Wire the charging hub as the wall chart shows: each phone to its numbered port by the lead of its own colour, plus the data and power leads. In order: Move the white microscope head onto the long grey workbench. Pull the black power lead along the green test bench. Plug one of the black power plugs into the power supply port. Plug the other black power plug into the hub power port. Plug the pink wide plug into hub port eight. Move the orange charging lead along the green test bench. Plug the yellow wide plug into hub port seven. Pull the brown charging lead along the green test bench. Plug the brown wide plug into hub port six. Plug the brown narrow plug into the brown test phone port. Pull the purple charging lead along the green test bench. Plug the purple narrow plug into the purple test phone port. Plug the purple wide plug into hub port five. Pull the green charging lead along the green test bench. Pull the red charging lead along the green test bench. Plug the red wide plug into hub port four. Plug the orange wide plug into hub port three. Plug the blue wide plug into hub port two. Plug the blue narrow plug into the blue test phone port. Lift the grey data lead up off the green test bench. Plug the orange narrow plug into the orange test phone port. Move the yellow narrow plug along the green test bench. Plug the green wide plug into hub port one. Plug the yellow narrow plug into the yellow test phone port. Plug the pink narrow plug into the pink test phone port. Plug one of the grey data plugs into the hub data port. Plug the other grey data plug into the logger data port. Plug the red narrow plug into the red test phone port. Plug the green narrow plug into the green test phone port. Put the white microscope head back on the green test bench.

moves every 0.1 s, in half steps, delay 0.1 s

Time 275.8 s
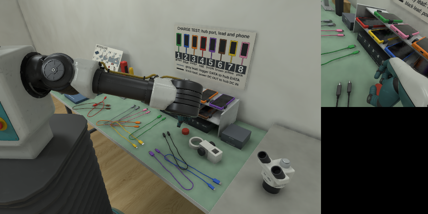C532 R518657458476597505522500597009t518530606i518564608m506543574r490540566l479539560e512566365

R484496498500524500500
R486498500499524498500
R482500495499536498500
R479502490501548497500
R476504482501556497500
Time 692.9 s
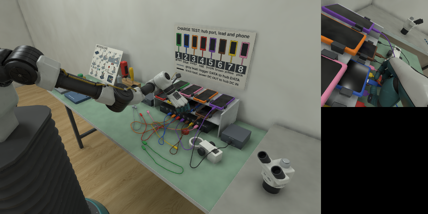C532 R526651477516598514567500426007t517531607i518562608m506543569r490542559l478540554e451595425

R496498493m500500502r500499505
R489498488500498500500t501501500m500500502r500499505l500500502
R486500483500496500500m500500502r500500502l501500502
R485500481500494500500r500500501
R486500486l500500502
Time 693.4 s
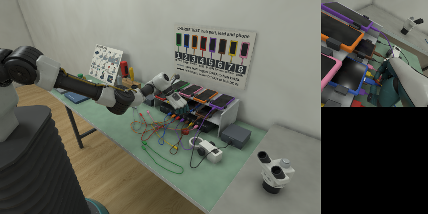C532 R524652475516598514568499427006t518532607i518563608m507543574r490540566l478540557e453595420

R492496491501498502500l500500502
hold
hold
Rt500504500i501494500
R497496499
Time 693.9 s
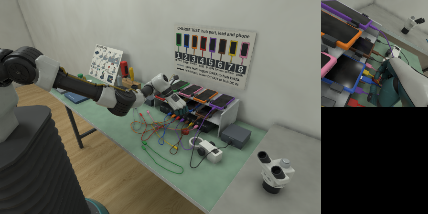C532 R523652474515598515569500428005t518532607i518562608m507543574r490540566l478540559e455594416

Ri501494500
Rt500502500i501494500
Ri501494499
Rt500497499i500499499
Rt500503497i500496497m500500499r500500499l501500499
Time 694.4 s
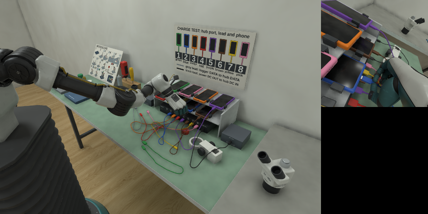C532 R523652474515598515569500428000t518536607i519553608m507543574r490540566l478540559e455594416

Rm500500498r500500498
Ri501496499m500500497l500500498
R497492499r500501498
R498492501t501504498i501495498m500500498r500501498l500500498
R501492502t501506498i501494497m500500498
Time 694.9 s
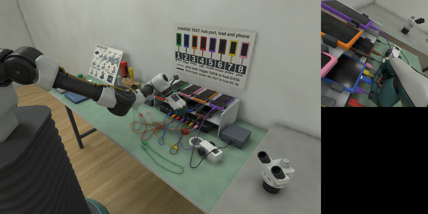C532 R523652474515598514569500428000t517536606i520552608m507543571r490541563l479540557e455594416

R502494503t501507497i501494496r500500498
R502494506t501508497i501493496m500500498
R504494509t502509496i501492495l500500499
R507492510
R508492512t503509495i502491494r500501499l500501499
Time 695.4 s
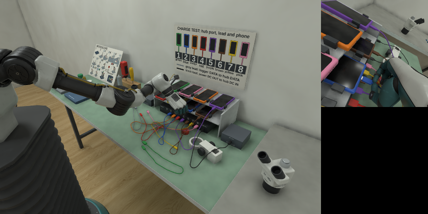C532 R524652474514598514569500428000t516537606i519552608m507543569r490541561l479540555e454595418

R508492512
R504494509t503511494i502490493m500501499r500501499
hold
Rt504512494i503488492m500501498r500500499l500500499
hold
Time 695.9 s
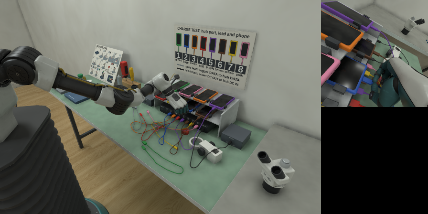C532 R524651475514598514569500428000t516537606i519552608m507544568r490542560l478541555e453595420

Rt504513493i503487491r500500498
R503494505t502507497i502493496r500500499
R499494498t501500500i501500500m500500501r500500501l500500501
R498494497500500500500t500498500i500502500
R497496499t499496500i498504500
R496494501t500492500i498511500m500499502r500500502l500500501
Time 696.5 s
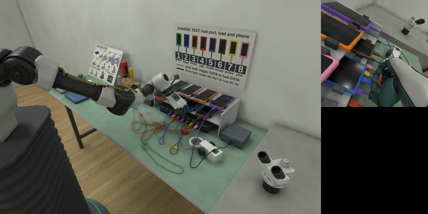C532 R524651475515598514569500428000t517536607i520552608m507545567r490542560l478541554e455594418

R494488499t501494501i498512500m500499504r500499503l500500502
R484480498t501500500i499506499m500499505r500498503
R463474503502500499500i499500500m500500504r500499503l500500502
R438478512503500498500i500498500r500500503l501499503
R416494525504500495500m499500502
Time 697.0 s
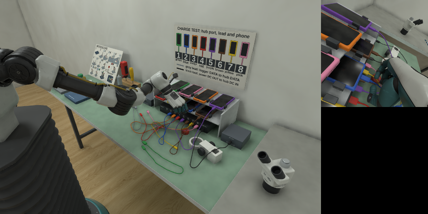C532 R521649475515598515569500428007t517531607i518563608m507543572r490540564l478540557e457593415

R403510535504502495500
R400518540505502497500m500500501
R402518541505500497500
R404520540504500495500
R402518541504502495500
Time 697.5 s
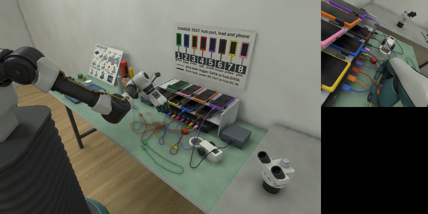C532 R497651484519596518569500428005t518532606i518562608m506543574r490540566l479539559e447604416

R402518541504502495500
R402514541506500494500
R402510541506500494500
R413504536505502497500
R426502530503502498500
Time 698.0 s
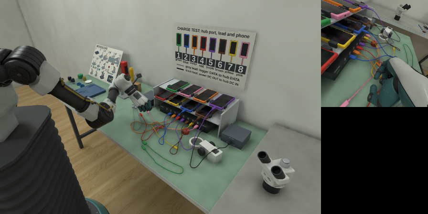C532 R471656496524594522568500427005t517532606i518562608m506543574r490540566l479539559e425618426

R452498518
R477496506502500499500
R494498499
hold
hold
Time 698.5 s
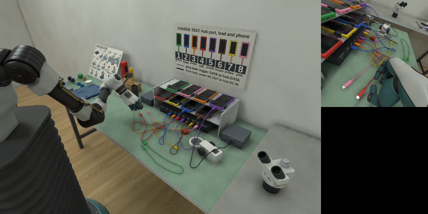C532 R460656500526594524567500426005t517532606i518562608m506543574r490540566l479539559e415620430

hold
hold
R499496498 B502503494
B506508485
B511513474
B515517464
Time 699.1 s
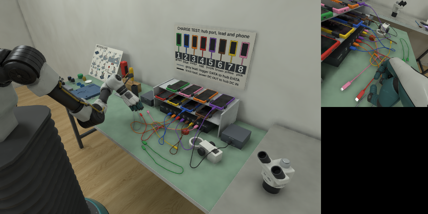C532 R461657499526594523566500425005t517532606i518562608m506543574r490540566l479539559e414620429

B520522453
B523527445
B526530438
B529532431
B532534426
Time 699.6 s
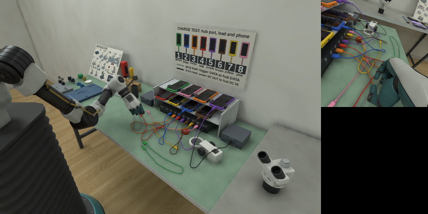C532 R466656486530594518551500414005t517532606i518562608m506543574r490540566l479539559e407620426

B534536422
B534536422
B534537421
B533536423
B532535426
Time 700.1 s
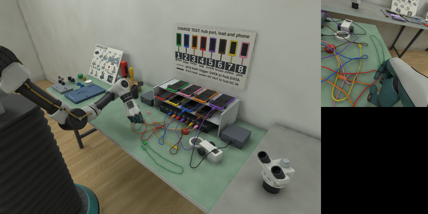C532 R469656464534594509524500403005t517532606i518562608m506543574r490540566l479539559e396620423

B530533431
B526529438
B524526444
B520522453
B516519461
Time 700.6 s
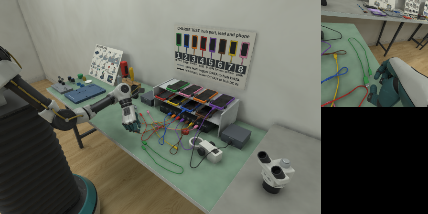C532 R466656445535594500499500400005t517532606i518562608m506543574r490540566l479539559e385620423

B511514472
B507508483
hold
hold
hold
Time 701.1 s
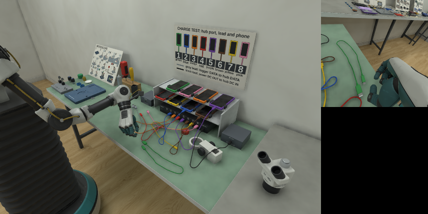C532 R464656438535594497490500401005t517532606i518562608m506543574r490540566l479539559e381620424

hold
hold
hold
hold
hold
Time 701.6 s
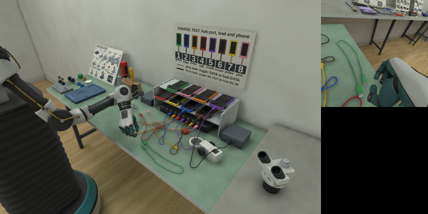C532 R464656438535594497490500400005t517532606i518562608m506543574r490540566l479539559e381620424

R498496504
R490498528499502498500
R480502557
R469506580501504497500
R464514591499506496500
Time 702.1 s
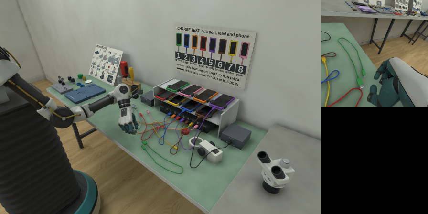C532 R462657446535593496489500401005t517532606i518562608m506543574r490540566l479539559e380621430

R469524576
R477528552499502498500
R486518526
R493504507502500499500
hold
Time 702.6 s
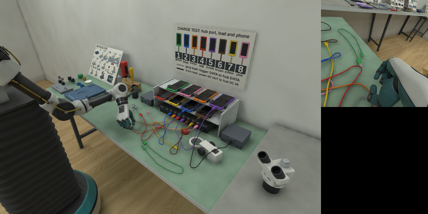C532 R456663461537593494486499401005t517532606i518562608m506543574r490540566l479539559e375620445

hold
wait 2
R499496498
hold
R499498498
hold
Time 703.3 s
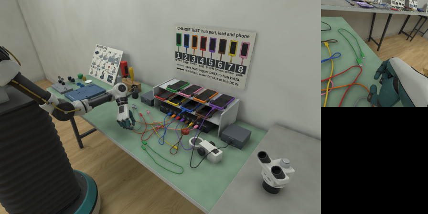C532 R456663461537593495486500401005t517532606i518562608m506543574r490540566l479539559e375620445

hold
hold
R518512498i500499500
R534530494
R533540495
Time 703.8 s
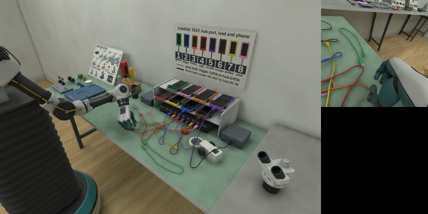C532 R459666460537593495486500401005t517532606i518562608m506543574r490540566l479539559e376620445

R519542497
R506530498
R500518500
R497508499
hold
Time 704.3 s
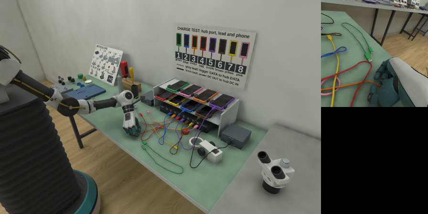C532 R463674460537593495486500401004t518533606i518561608m506543574r490540566l479539559e380616448

hold
Rt500504500i501495500
Ri500495500
Rt500504500i500495500
Ri500495500
Ri501495500
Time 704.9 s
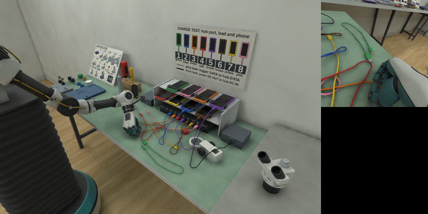C532 R463674460537593495486500401000t518536606i519556608m507543574r490540566l479539559e381616448

Rt500502500i501495500
Rt499503500i500496499
Rt499503500i500496499
Rt499504500
Rt499501500i500499499
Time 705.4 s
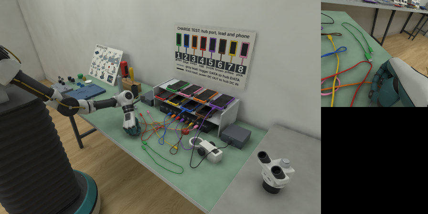C532 R463674460537593495486500401000t518538606i519551608m507543574r490540566l479539559e381616448

Rt500504498i501496497m500500499r500500499
Rt501508496i502492495m500500497r500500497l500500498
Rt501511494i502489493
R494490499m500500497r500500497l501500497
R494480499499500498500m500500497r500500497
R497462499498496494500t501510495i502491494m500500497l501501498
